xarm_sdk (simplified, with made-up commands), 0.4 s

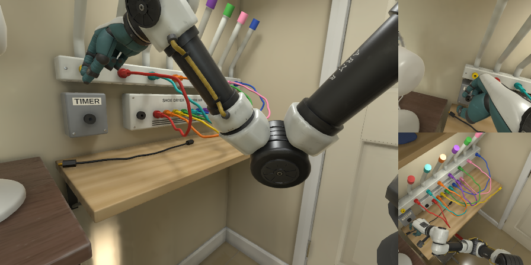R 542 -376 1011, 59 4 -80, 59 -70 40, 12, tips 15 28 124, 15 65 125, 7 43 74, -10 40 66, -22 39 59. Base. Camera 290 5 979, 6 -98 -20, -100 -7 3
arm.set_servo_cartesian([542.2, -375.9, 1010.9, 153.5, -26.1, 52.3])
arm.set_gripper_position(104)
arm.move_thumb(15.2, 27.7, 124.1)
arm.move_index(15.0, 65.5, 124.9)
arm.move_middle(6.7, 43.2, 74.1)
arm.move_ring(-9.9, 40.0, 66.2)
arm.move_little(-21.8, 39.4, 59.2)
base.move(0.0, 0.0, 0.0)

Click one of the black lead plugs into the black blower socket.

arm.set_servo_cartesian([569.1, -390.9, 929.2, 165.1, -36.4, 34.2])
arm.set_gripper_position(102)
arm.move_thumb(15.3, 27.4, 124.1)
arm.move_index(14.7, 65.8, 124.9)
arm.move_middle(6.6, 43.2, 74.0)
arm.move_ring(-9.9, 40.3, 65.6)
arm.move_little(-21.6, 39.5, 59.3)
